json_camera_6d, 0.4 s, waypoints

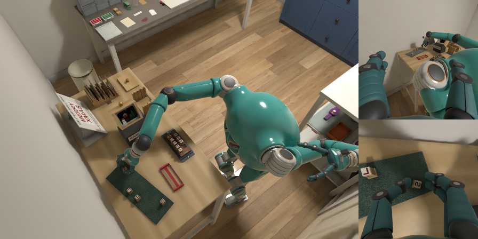R -286 245 1267, -53 59 61, -56 -78 27, 28, tips 0 -23 145, 12 22 146, -12 22 147. L 505 165 989, -99 8 10, -1 -83 56, 126, tips 0 75 145, 12 -74 147, -12 -74 147. Base. Camera 1245, -3 -55 -84
{"right": {"position": [-0.286, 0.245, 1.267], "rotation": [-0.641, 0.201, -0.741, -0.559, -0.783, 0.271], "gripper": 0.028, "thumb": [0.000, -0.023, 0.145], "index": [0.012, 0.022, 0.146], "middle": [-0.012, 0.022, 0.147]}, "left": {"position": [0.505, 0.165, 0.989], "rotation": [-0.122, -0.558, -0.821, -0.008, -0.827, 0.563], "gripper": 0.126, "thumb": [0.000, 0.075, 0.145], "index": [0.012, -0.074, 0.147], "middle": [-0.012, -0.074, 0.147]}, "base": [0.000, 0.000, 0.000]}

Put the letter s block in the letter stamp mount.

{"right": {"position": [-0.288, 0.255, 1.285], "rotation": [-0.636, 0.206, -0.744, -0.566, -0.779, 0.269], "gripper": 0.027, "thumb": [0.000, -0.023, 0.145], "index": [0.012, 0.021, 0.146], "middle": [-0.012, 0.023, 0.147]}, "left": {"position": [0.505, 0.165, 0.989], "rotation": [-0.122, -0.558, -0.821, -0.008, -0.827, 0.563], "gripper": 0.126, "thumb": [0.000, 0.075, 0.145], "index": [0.012, -0.074, 0.147], "middle": [-0.012, -0.074, 0.147]}, "base": [0.000, 0.000, 0.001]}
